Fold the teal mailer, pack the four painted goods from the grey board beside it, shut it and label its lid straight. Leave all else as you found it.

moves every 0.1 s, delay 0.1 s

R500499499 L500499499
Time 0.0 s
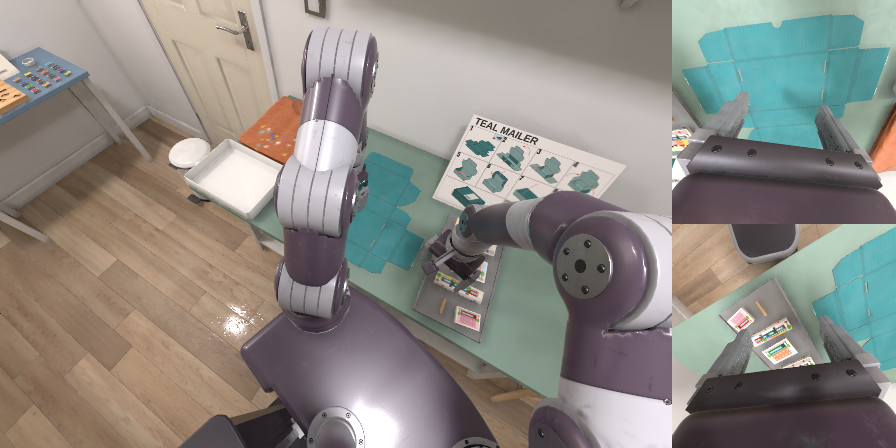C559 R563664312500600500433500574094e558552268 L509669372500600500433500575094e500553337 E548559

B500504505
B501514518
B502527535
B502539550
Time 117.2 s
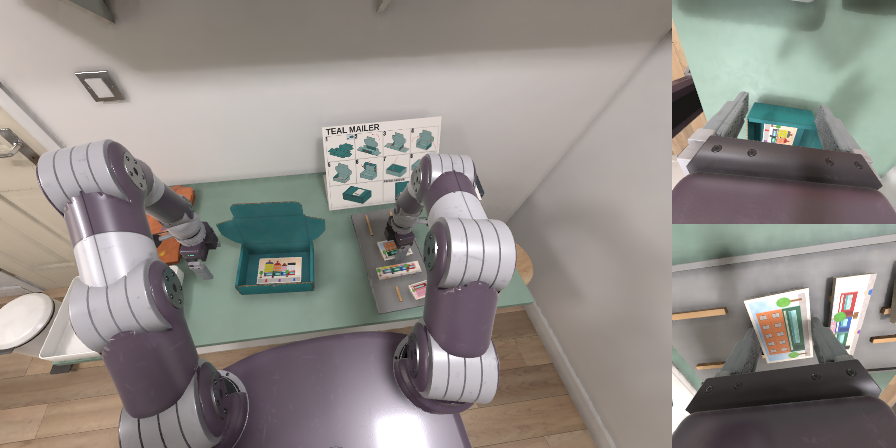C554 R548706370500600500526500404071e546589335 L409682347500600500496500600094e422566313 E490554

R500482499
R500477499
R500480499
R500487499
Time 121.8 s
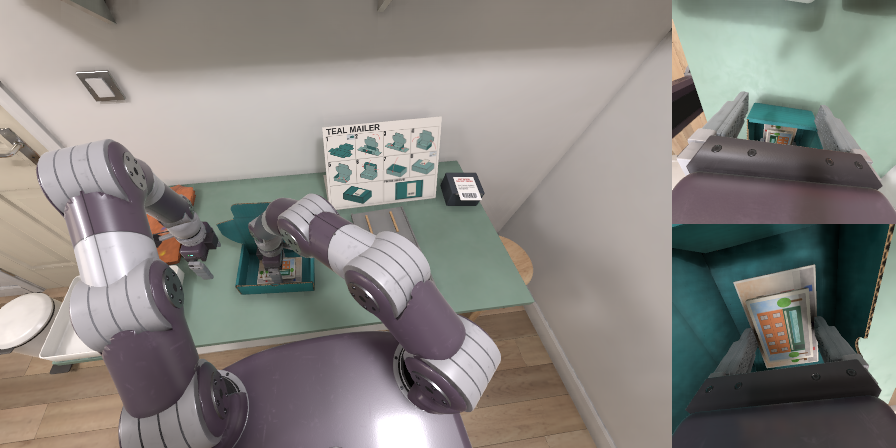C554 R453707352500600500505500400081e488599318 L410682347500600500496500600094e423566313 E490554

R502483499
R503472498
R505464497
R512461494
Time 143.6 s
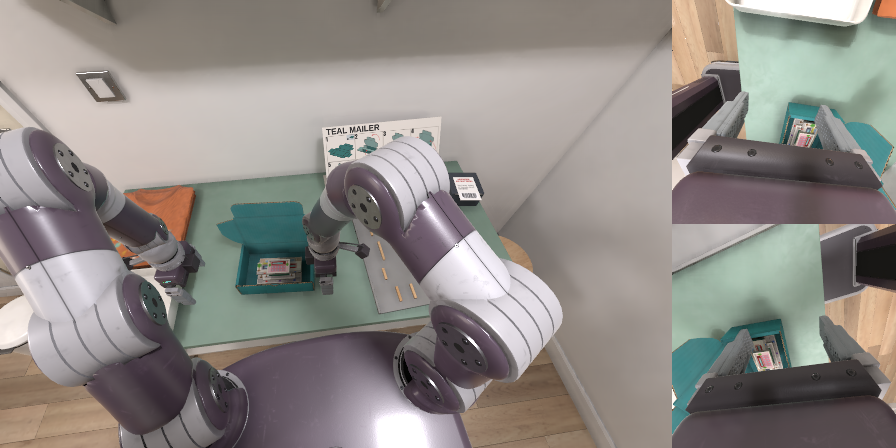C554 R495672330501600501506501400094e515557301 L408670324500600501495499600094e422551298 E490554

R520493490 L500496495
R510497495500500500500 L500498498
hold
hold
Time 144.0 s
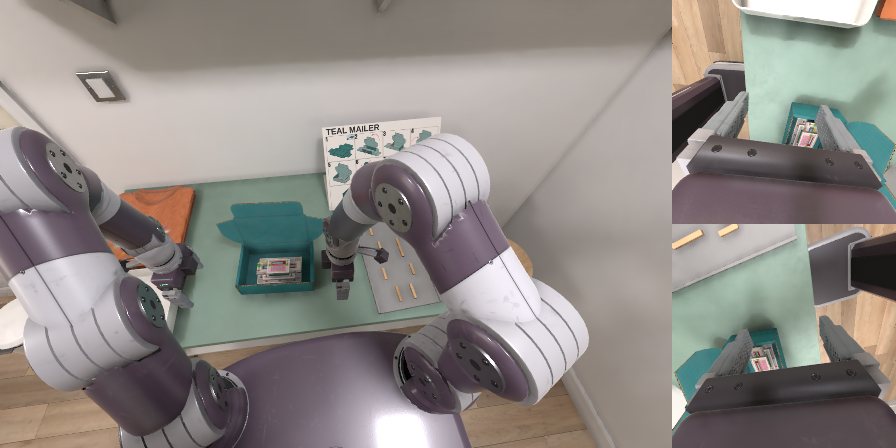C554 R502669327499600501506501400094e522552297 L408669322500600500495500600094e422549296 E490554

hold
B499504497
B498516490
B497531481
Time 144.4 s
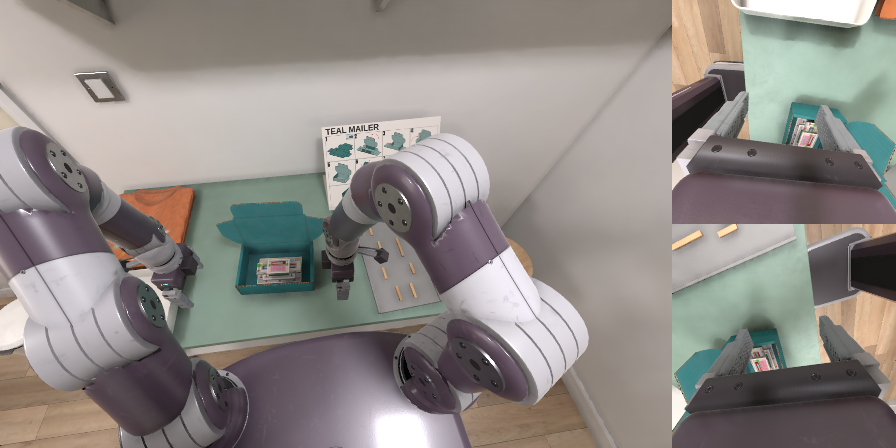C554 R501670326500600500506500400094e521552297 L408669322500600500495500600094e422549295 E490554

B496543474
B496548471
B496545473
L502499500 B497534479
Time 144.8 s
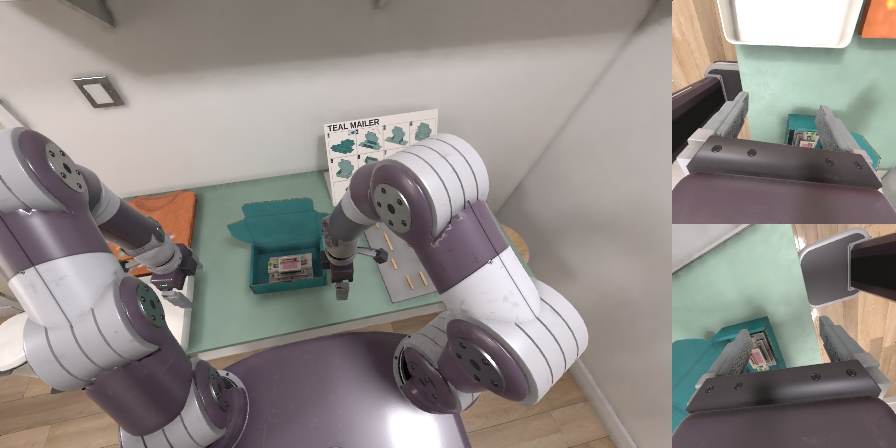C554 R502669327500600501506501400094e524552298 L408669323501600500495500600094e425549296 E490554

B498518489
hold
hold
hold
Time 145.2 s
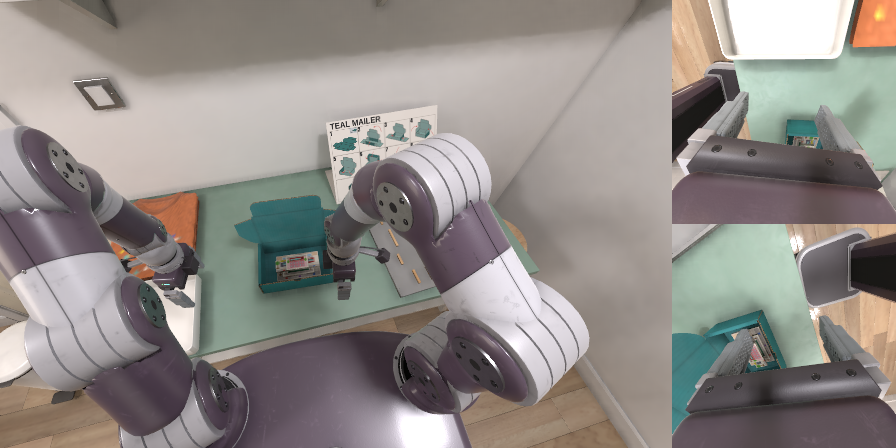C554 R503670327500600500506500400094e523552297 L409669323500600500495500600094e424549296 E490554

hold
hold
hold
hold
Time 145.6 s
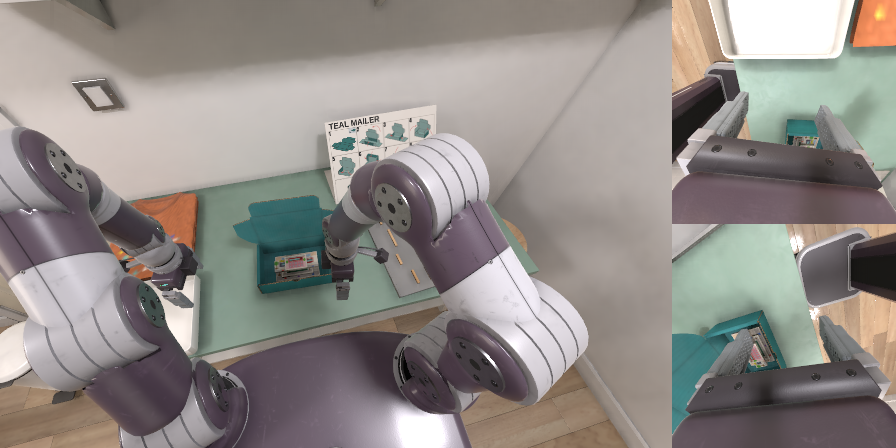C554 R502669327500600500506500400094e522552297 L408669322501600500495500600094e423549296 E490554

hold
hold
R501499500
R503500505 L502499502
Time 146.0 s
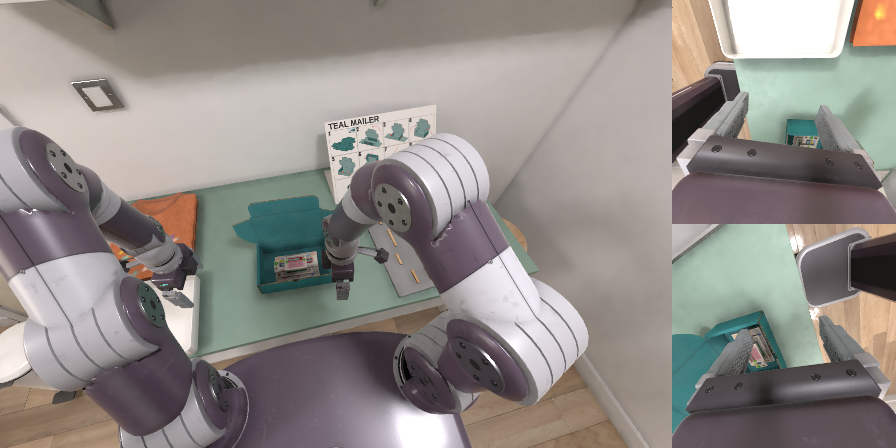C554 R502669327500600500506500400094e521552297 L408669322500600500495500600094e422549296 E490554

R505501513501499501500 L504498507501499499500
R510503526501497502500 L507497514502498498500
R514504537502496502500 L510496521503497497500
R516505543502496502500 L513495527504496496500
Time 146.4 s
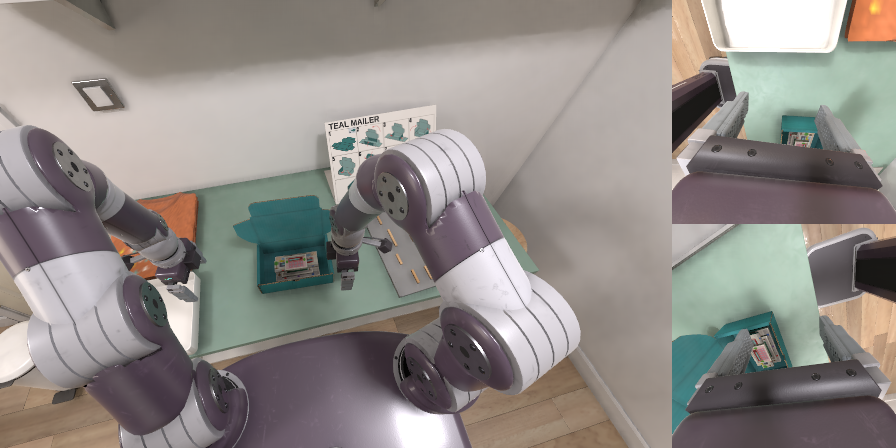C554 R505671336498600501509501400094e523554301 L410668327503600502493498600094e423550297 E490554

R517506546502496502500 L515494532504496496500
R515505547503496502500 L516494534505496496500
R512503548504496503500 L516494534505496495500
R505499548505497505500 L515492533506497494500
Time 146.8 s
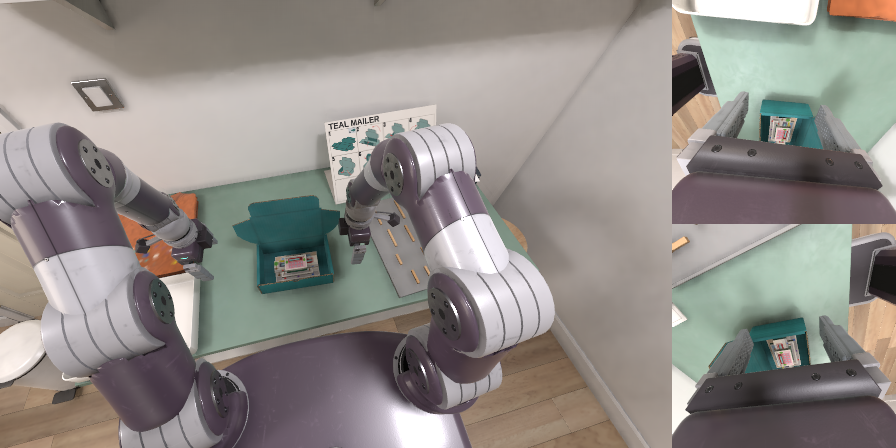C554 R511673356494600503515504401094e526559312 L417666341508599508487493599094e426551300 E490554

R498495549506498506500 L514489533507498493500
R494493549506499506500 L511486532507499492500
R492493548506500507500 L510484530507501492500
R492493546506500507500 L508485526507502493500
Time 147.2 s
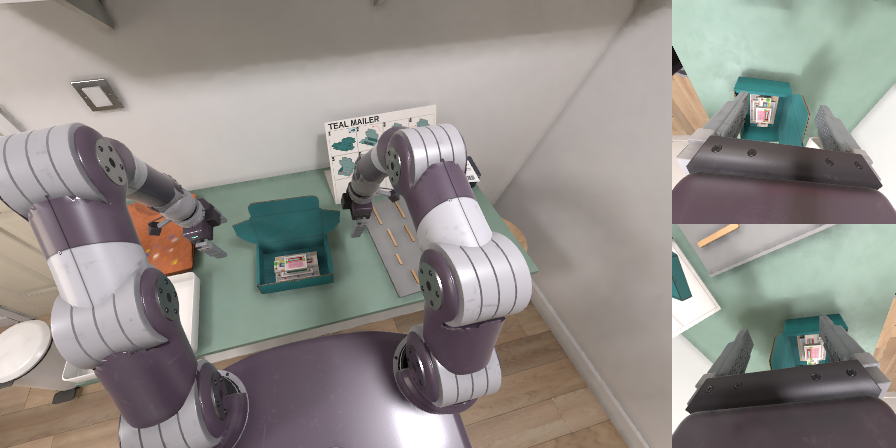C554 R510671377485598510517512402094e529566322 L422661356518597517483486598094e427553303 E490554

R493493542506499506500 L507487521506501494500
R495495531505499505500 L505491514504501495500
R496496519503500504500 L503494508503501497500
R498497509
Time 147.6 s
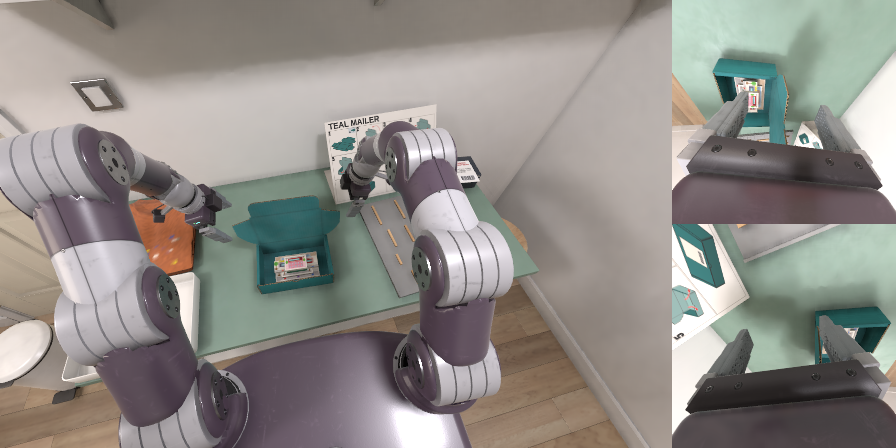C554 R507670393477596515517520403094e530572329 L425657364526594523484480597094e427554304 E490554

hold
R500499499501500500500 L500499499
hold
hold
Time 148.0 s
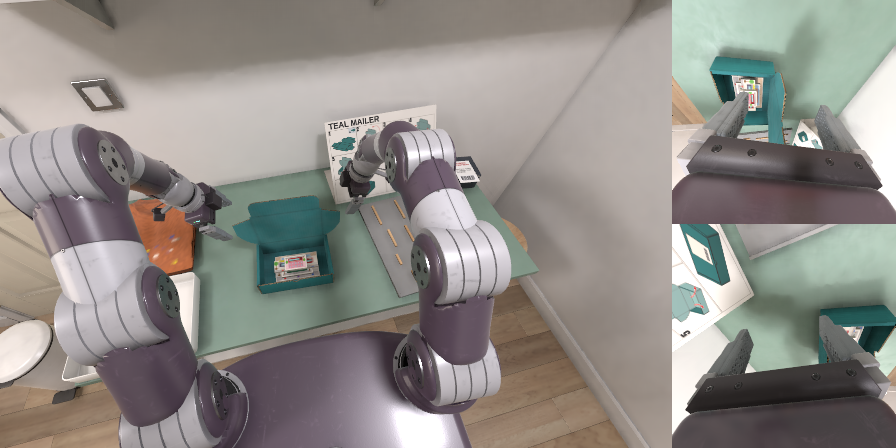C554 R507669395476596517516521404094e531573330 L425656365527593524484479597094e427554304 E490554

hold
R500499499
R499499498
hold
R500499499
hold
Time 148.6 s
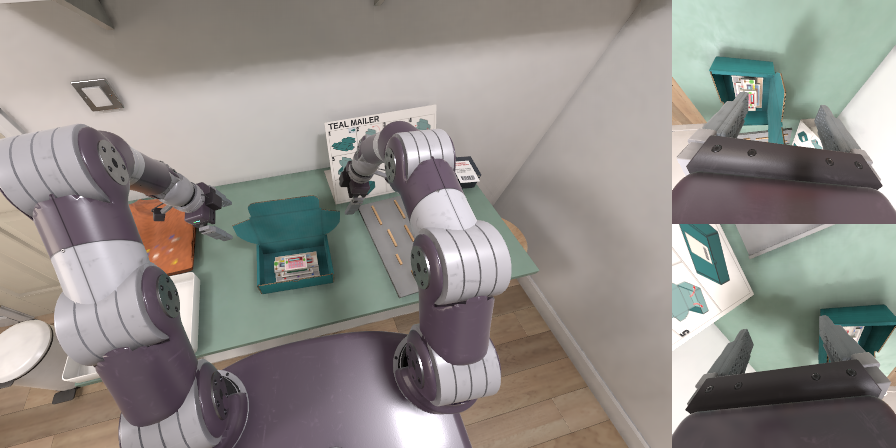C554 R507669395476596517516521404094e530573330 L425656365527593524484479597094e427554304 E490554

hold
L508500502
L517502505500500499500
L530505507501500498500
L541508509
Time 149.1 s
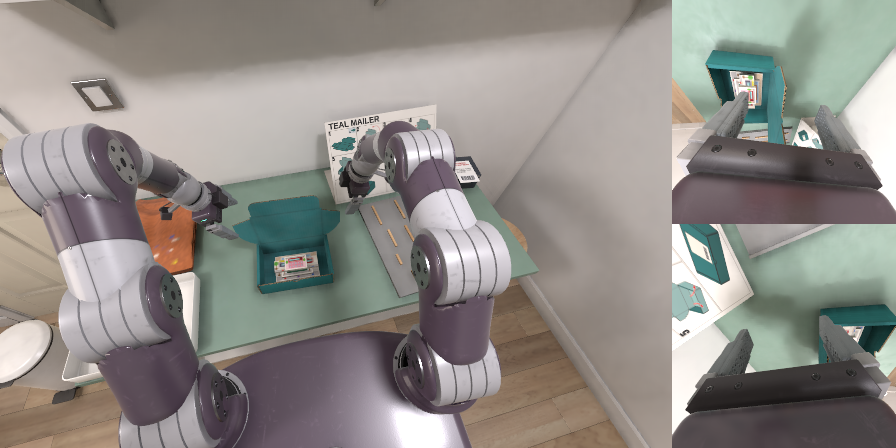C554 R507669395476596517516521404094e530573330 L430657367528593524484480597094e428555306 E490554

L542508508501500499500
L537507505500500498460
L524505497500501498460
L512504490501501499460
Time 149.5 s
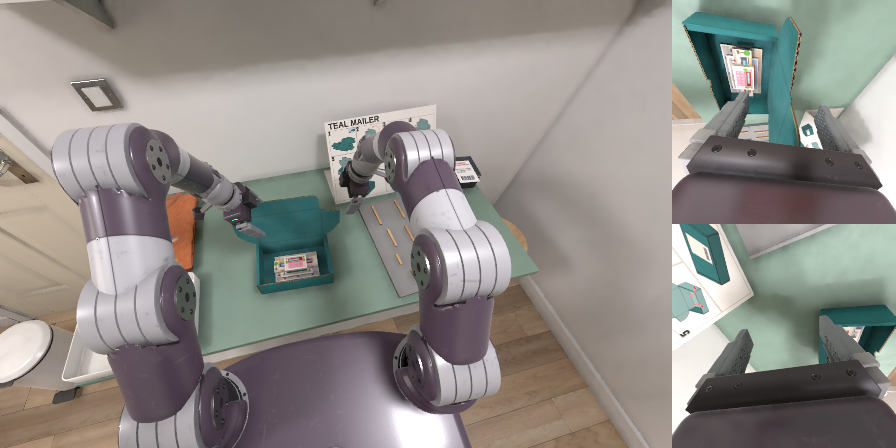C554 R506669395476596517516521404094e530573329 L447661369530592525484480597076e436556309 E490554

L505503486501500500460
L502502487500500500460
L501501492499500500477
R499499499
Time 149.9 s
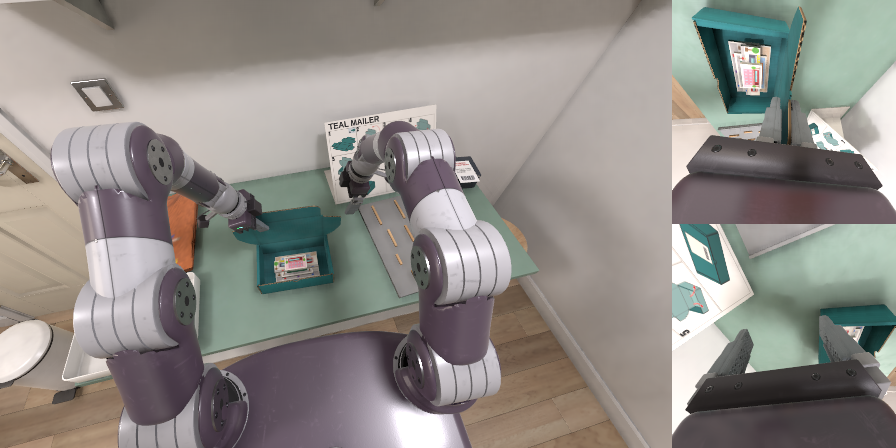C554 R507669395476596517516521404094e530573330 L449663365530592525484479596007e438555308 E490554

R493500497 L500500499500500500500
R485501494
R481502488
R482504483500500501500
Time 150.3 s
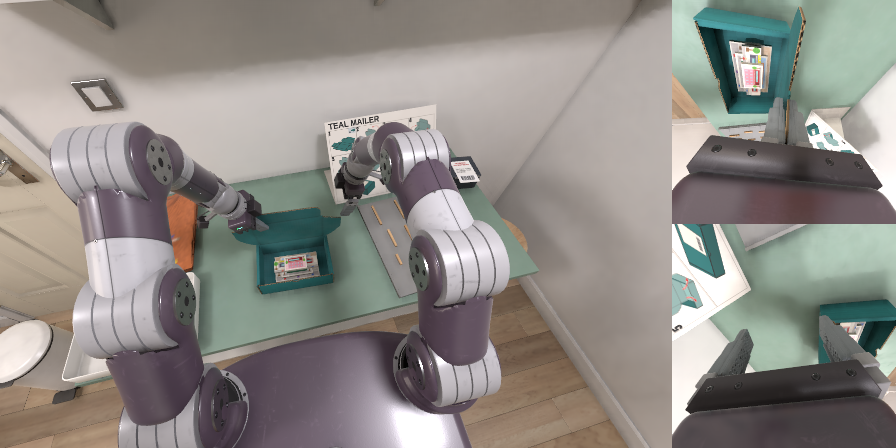C554 R502670393476596517516521404094e528573329 L449663365530592525483479596006e438555308 E490554

R487506479499499506500
R493506476498497511500
R492506474497496515500
R486507474496496518500
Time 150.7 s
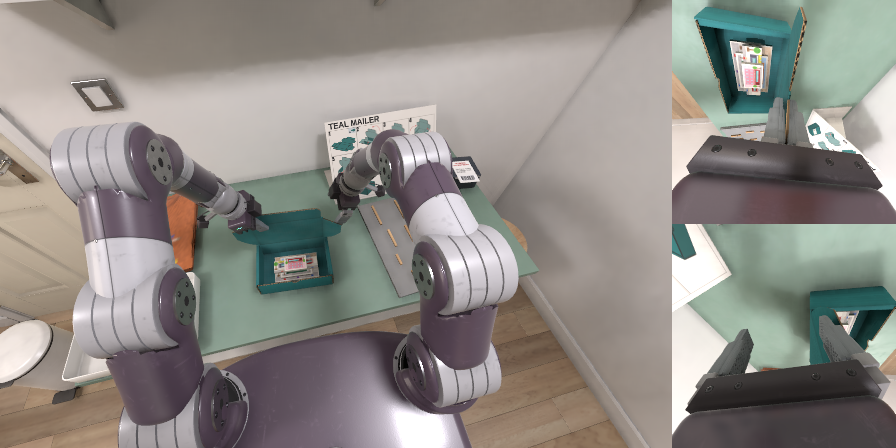C554 R497672384465593515516521404093e528572326 L449663364531592524485480597006e438555308 E490554

R481505480497496518500
R480504485497497514480
R482502487498498509500
R485501488499499505460
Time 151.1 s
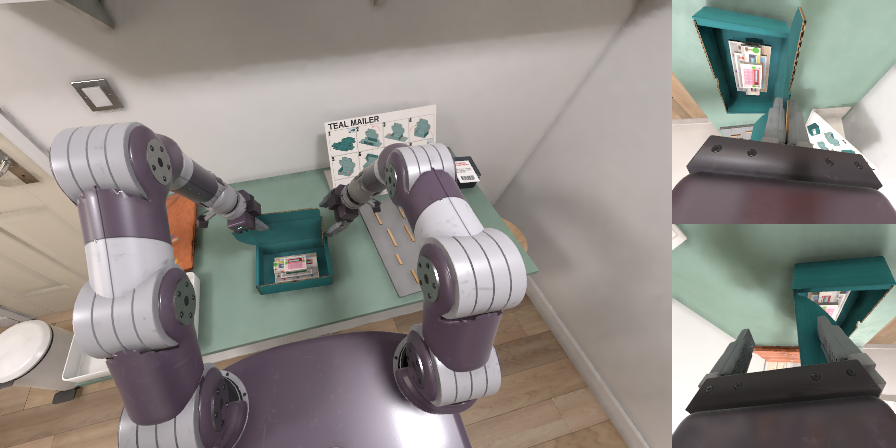C554 R489675377445583508516520403075e530576325 L449663365530592525484479597006e438555308 E490554

R491501487500500503464
R497502486500500502460
R499502492500500501462
R498501500
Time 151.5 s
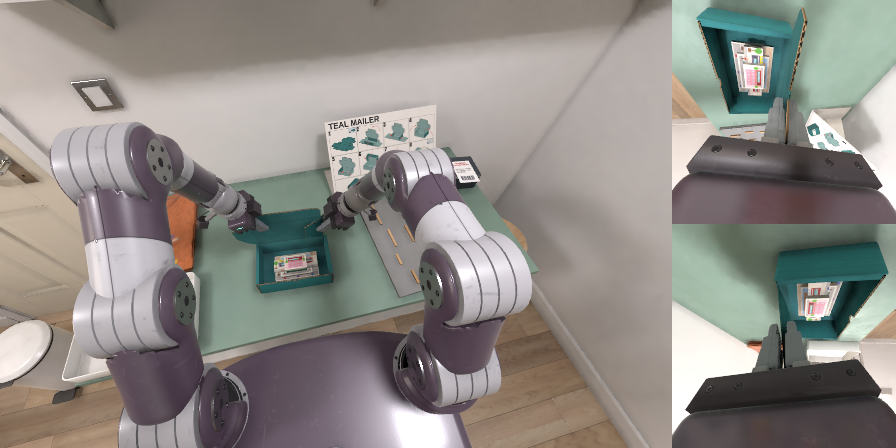C554 R486676372442581508516521404007e529577323 L449663364531592524485480597006e438555308 E490554

R498501502
hold
hold
L501499500500499500514
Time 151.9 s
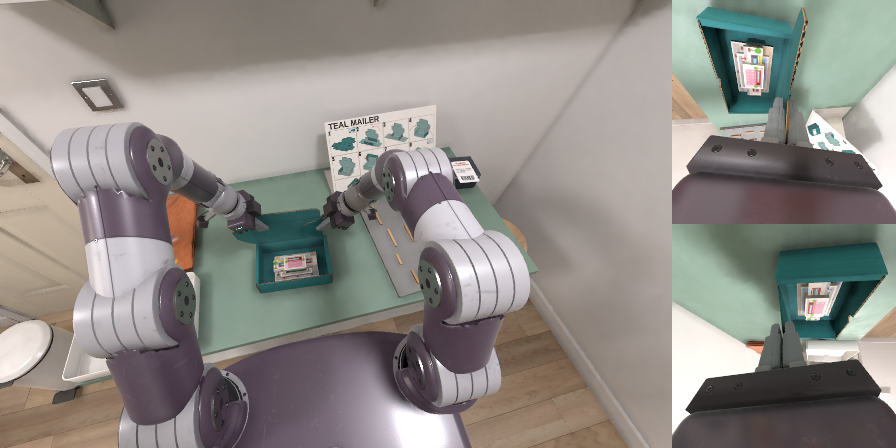C554 R486676372442581507517520404007e529577324 L449663365531592524485479597006e438556309 E490554

hold
hold
hold
L499499499
L493497497
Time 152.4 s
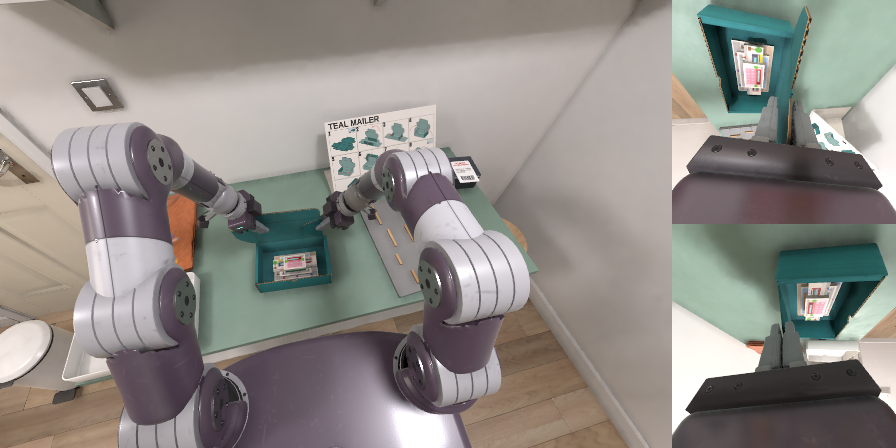C554 R486676372442581507517520404006e529577323 L449663365530592525484480597020e438556309 E490554

L485495495500500501500
L473491492500500502500
L464489491500499502540
L468490498500499502540
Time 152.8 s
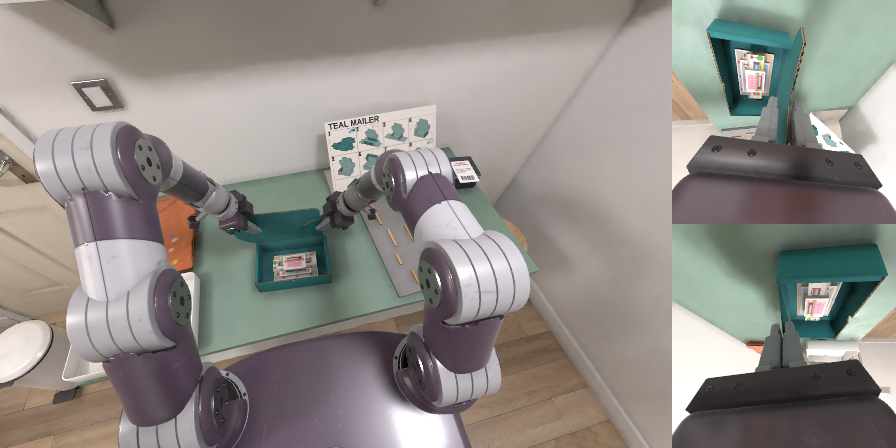C554 R486676372442581507517520404006e529577323 L442661363529592525484479597020e434554306 E490554

L476492509499499503540
L480492525499499504533
L482491536500499505500
L485497534500499505500
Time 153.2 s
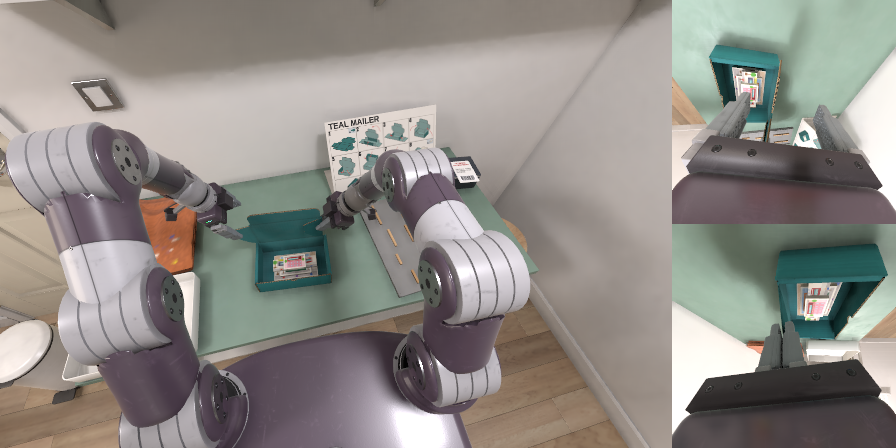C554 R486676372442581507517521404006e529577324 L430657368525594524483479596094e430555306 E490554

L489505525500499504500
L495519515500499503500
L499531506500500503500
L502530498
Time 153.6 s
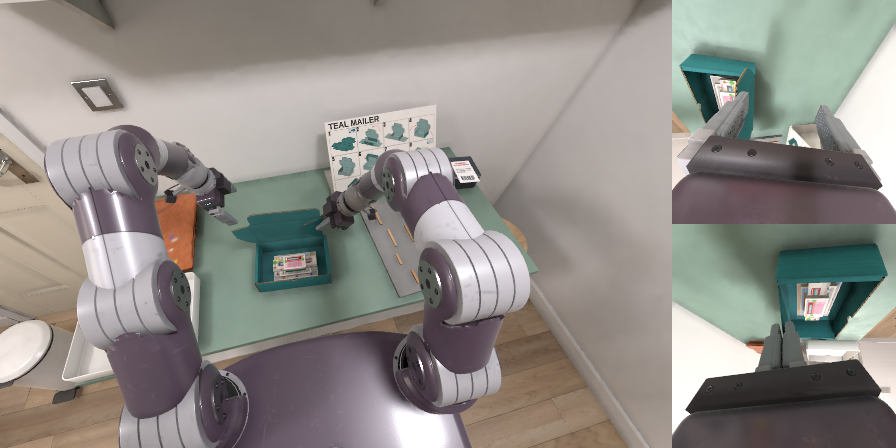C554 R486676372442581507517520404006e529577323 L425660379519595523483480597094e429562313 E490554

L505523490501500500500
L508515483501501494500
L512512478502502488500
L519512479503503484500
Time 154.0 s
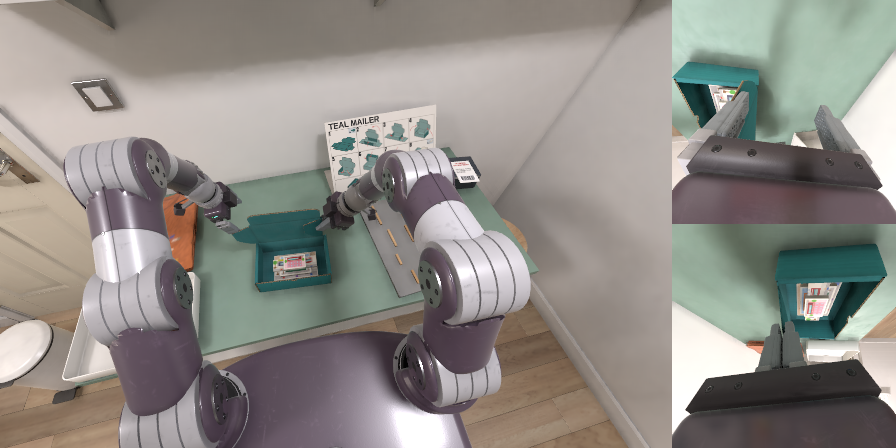C554 R486676372442581508516521404006e529577324 L427669376522595524484480597093e428566316 E490554

L525511482503503483497
L526507488503503484500
L524504492503503487481
L522502494502502492500
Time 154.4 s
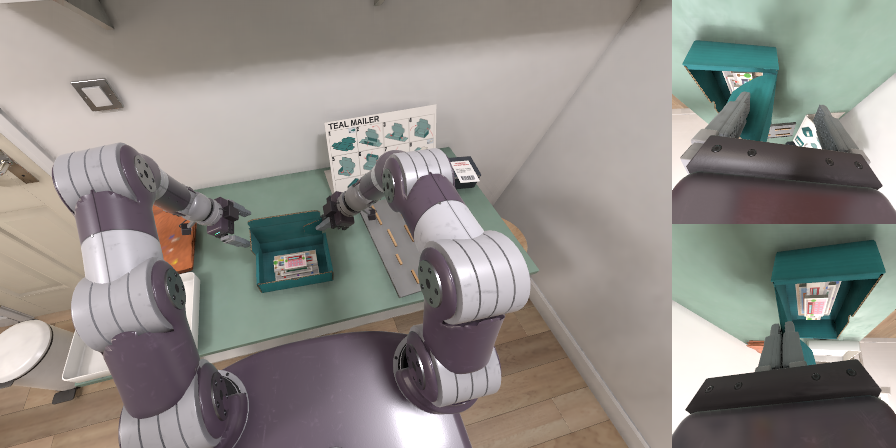C554 R486676372442581507516521404006e529577323 L436673369545586525484480597090e424569315 E490554

L519501494501500495465
L513502490
L507502488501500499460
L504502493500500500462
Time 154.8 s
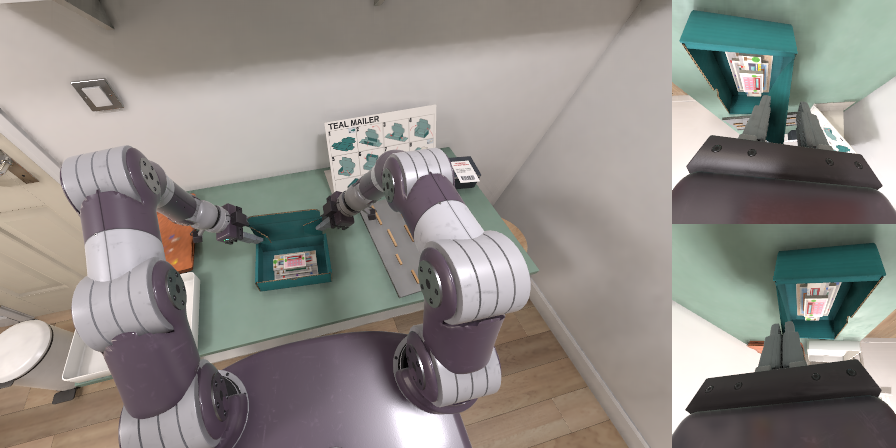C554 R486676372442581508516521404006e529577323 L443674366552581526484479596038e424570315 E490554

L502501501
L502501502
hold
hold
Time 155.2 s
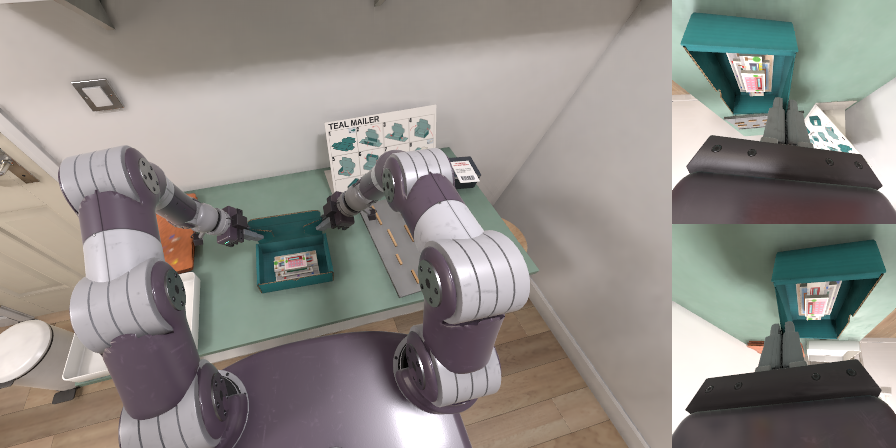C554 R486676372442581507516521403006e529577323 L444674365553581526484479596007e424570315 E490554

L497500499500500501540
L490498498500499502540
L479495495499498505540
L473492493499498509540
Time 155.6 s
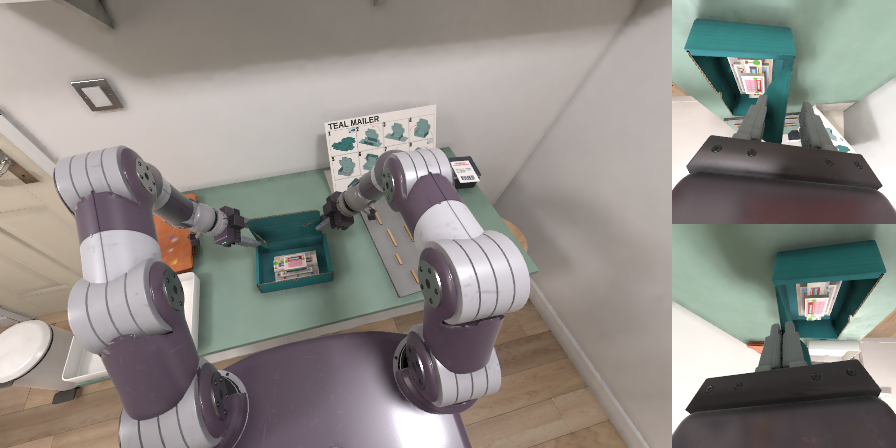C554 R486676372442581507516521404006e529577323 L440674364551582527483479596047e423569314 E490554

L473488497499498510540
L476485505500497508517
L482478519501497507500
L488472531503496506500
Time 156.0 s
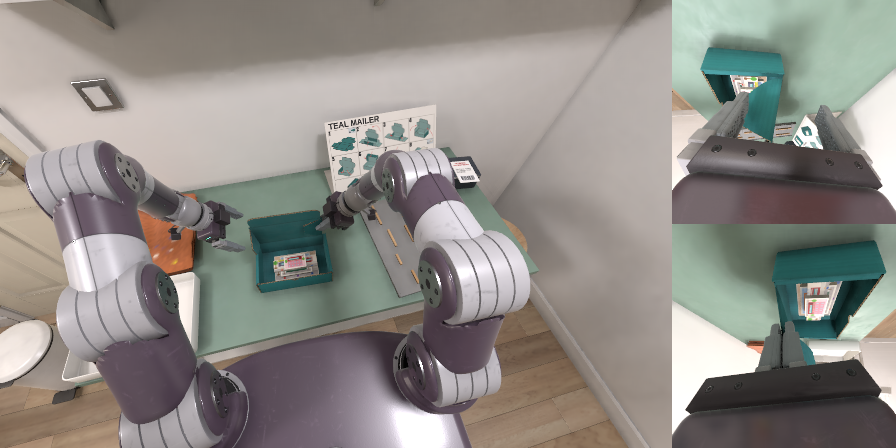C554 R486676372442581508516521404006e529577323 L429669366539587528482477596094e422564311 E490554

L494470535504496505500
L501471532504496504500
L515473521503497503500
L530475512503499502500
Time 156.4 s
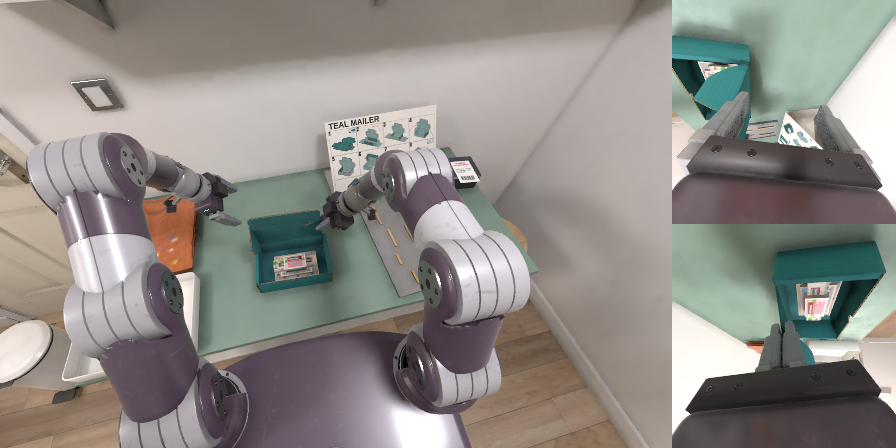C554 R486676372442581507516521404006e529577323 L428656379532588534478472593094e426561310 E490554

L540476506503500502500
L545477503502499502500
L548479503502499502500
L549482503502500501500
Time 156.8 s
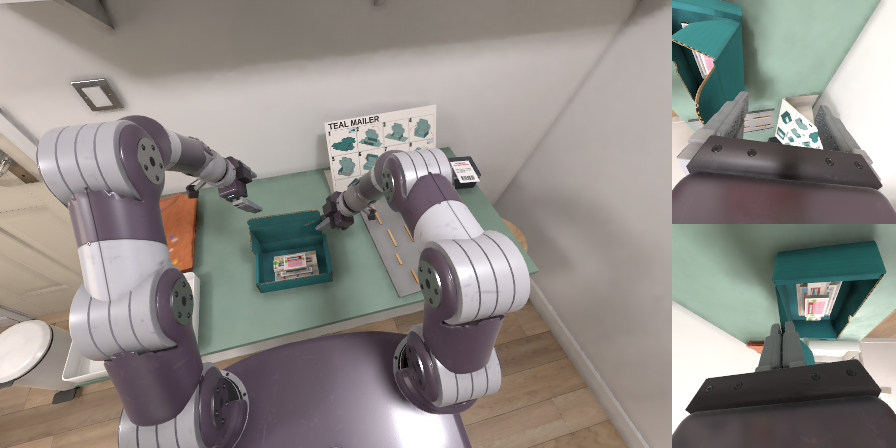C554 R485676372442581508516521404006e529577323 L446646382528588538478468592094e437554307 E490554

L549487501
L547493499
L538496497
L526499492
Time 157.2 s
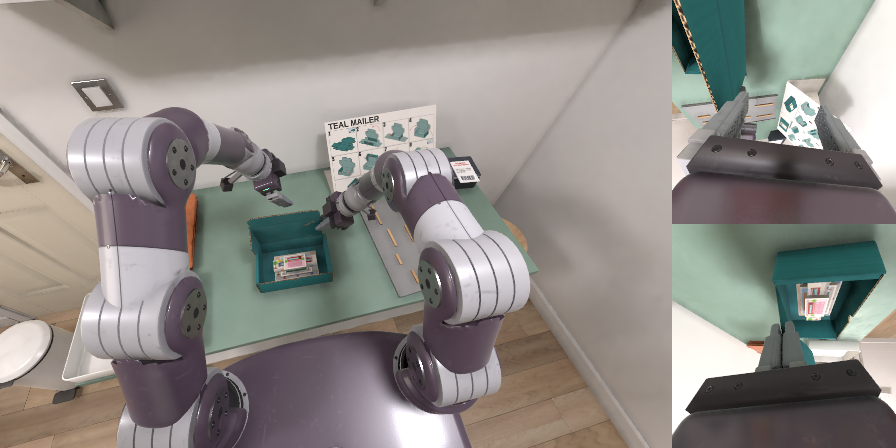C554 R485676372442581508516521404006e529577323 L467642382527588539478467592094e448551304 E490554

L514504485500500500500
L506507480
L504511480498501500500
L503516482496501499500
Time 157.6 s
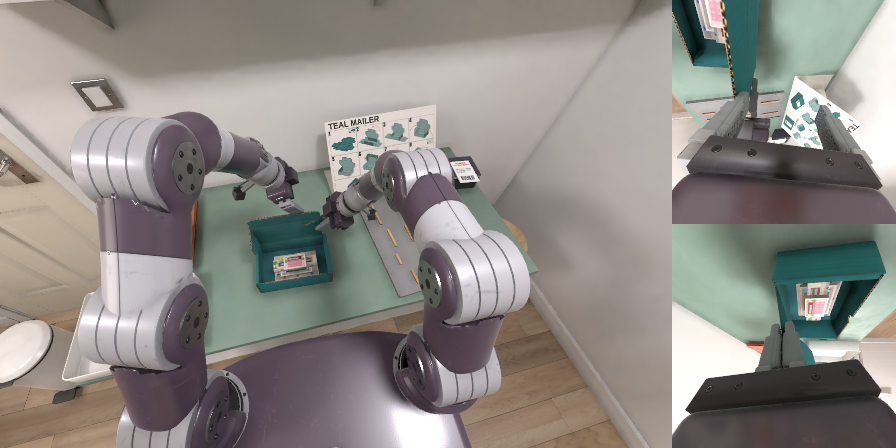C554 R485676372442581508516521404006e529577323 L473644376527588539478467592093e452549301 E490554

L502522486495501499500
L502527490494501499500
L501528494494502499500
L501526498496501500500
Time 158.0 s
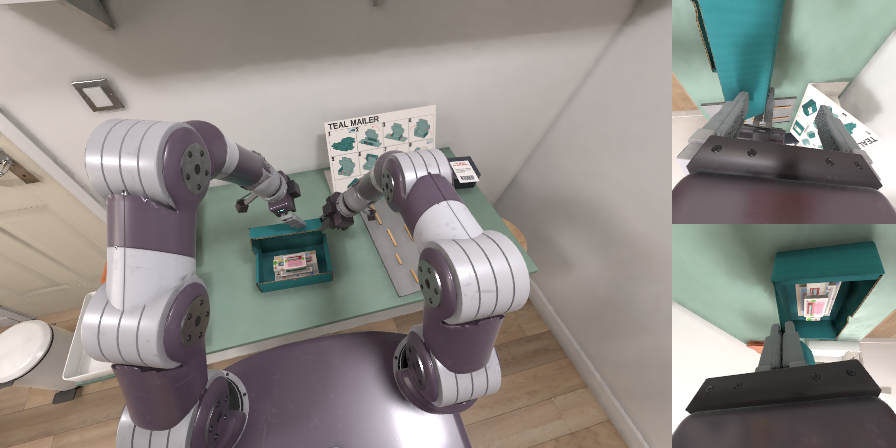C554 R485676373442581508516521404006e529577324 L474652371529591531479475594094e452551304 E490554

L500522501497501500500
L500516502498501500500
L499506500
L499494499502500500500
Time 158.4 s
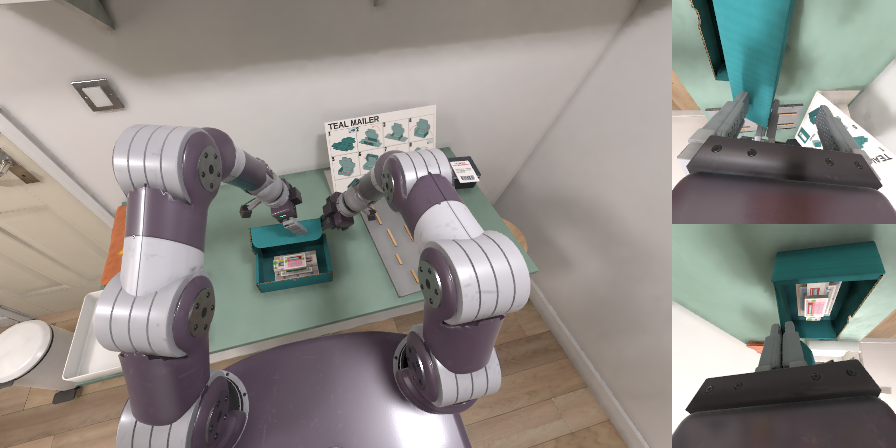C554 R485676372442581508516521404006e529577323 L474660371530592525480480596094e452556310 E490554

L499482501503499501500
L499474503503499501500
L499477504503500500500
R501499499500500499540 L498485504
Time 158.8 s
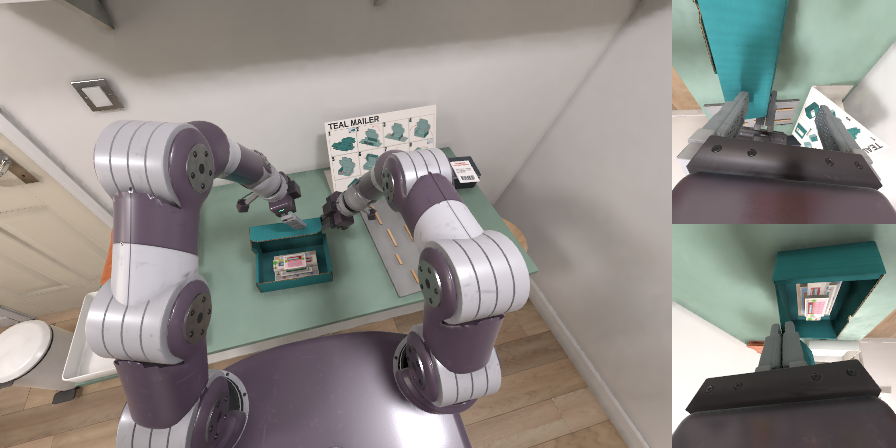C554 R485676372442581507516521404006e529577323 L474652372529591529479477595094e452553306 E490554

R506497499501500498540 L499491503
R512495500501501497540
R522493501501501494515
R530495502502501491500
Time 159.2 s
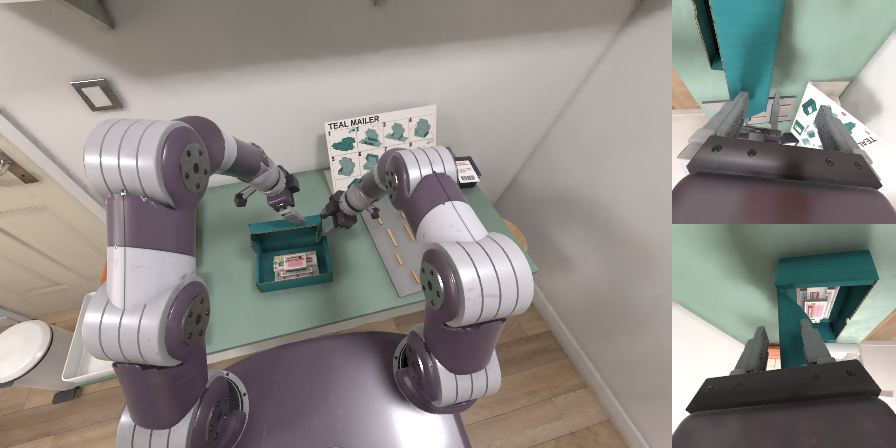C554 R489675372445583508516521404046e530575322 L474649373530591529479476595094e452551304 E490554

R529505503502502492500
R523516503500501495540
R511522501496500496540
R501523498492500496515
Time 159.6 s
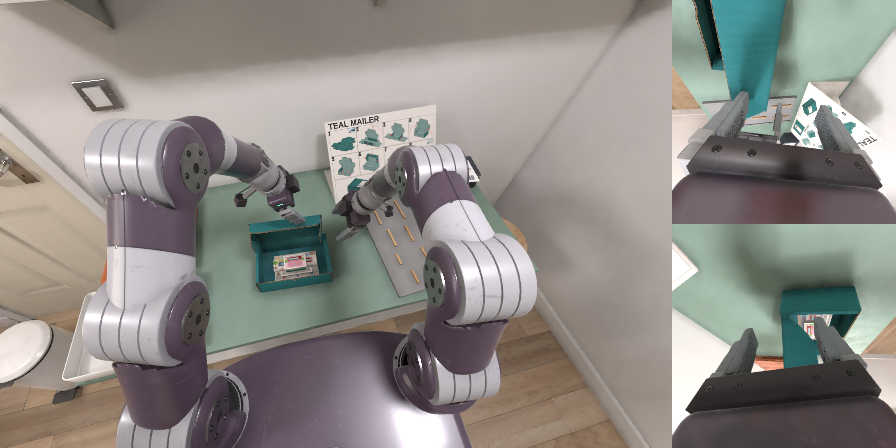C554 R500679374453588509517519403088e533574323 L474649373530591529479476595094e451551304 E490554

R489520493486499496500
R482518488481498495500
R481516488481498495500
R484514490484498495500
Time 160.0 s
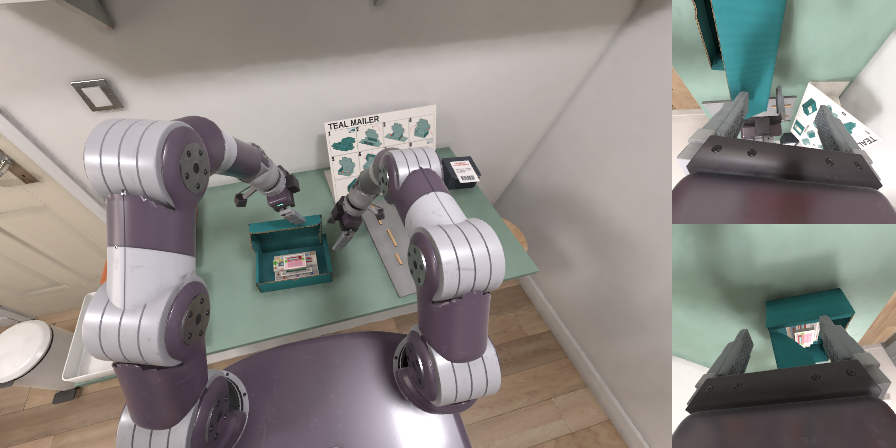C554 R495688371459591487520495402094e529583331 L474649373530591529479476595094e451551304 E490554

R491513493490499497500
R496513496496500499500
R499511498
R500508498
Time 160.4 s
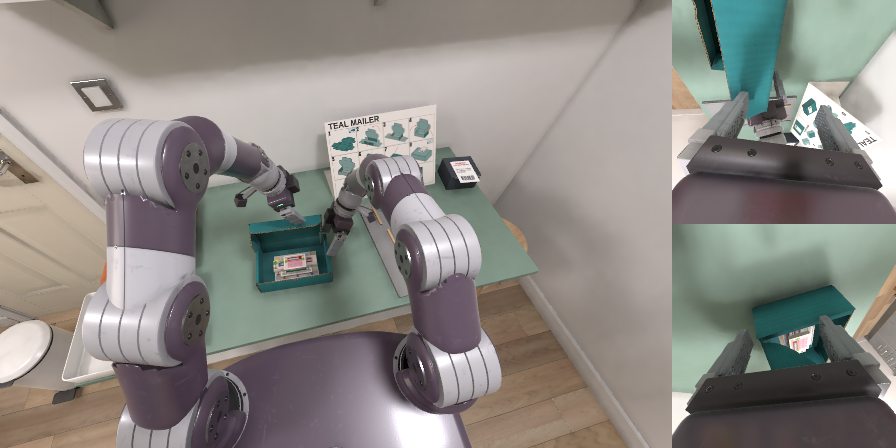C554 R492694368463590475520481404094e525592336 L474649372530591529479476595094e452551304 E490554

R500505499
R499504500
R500504499
R500505499
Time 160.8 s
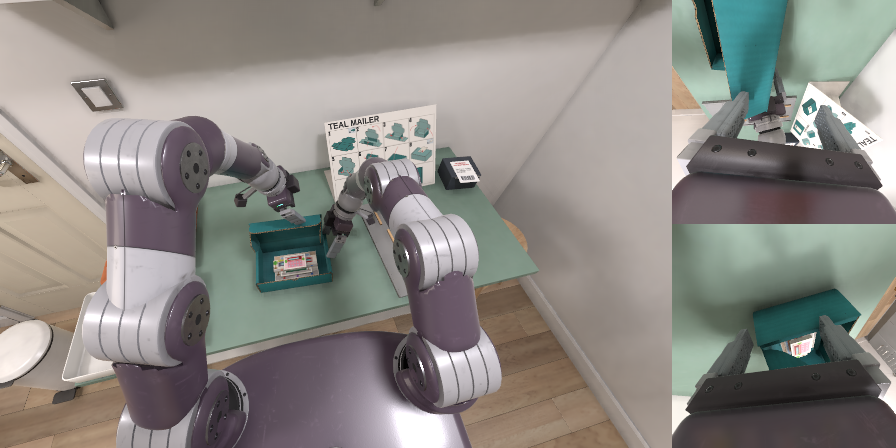C554 R492697369463589475521481404094e524594337 L474649373530591529479476595094e451551304 E490554

R500506499
R500507499
hold
hold
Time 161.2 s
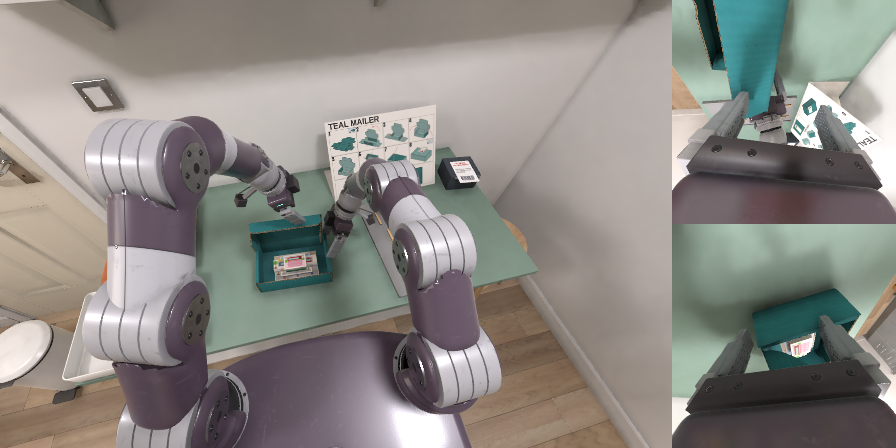C554 R492697369463589473521480404094e524596338 L474649373530591529479476595094e451551304 E490554

hold
hold
L500500500
hold
L500500500
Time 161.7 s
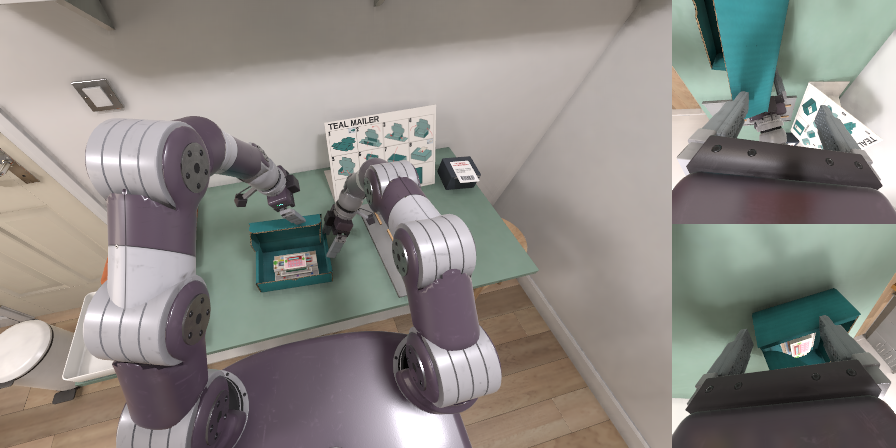C554 R492697369463589473520479404094e524596338 L474649373530591529479476595094e451551305 E490554

hold
hold
hold
L501504495499500501500
R500507499 L502508489498501503500
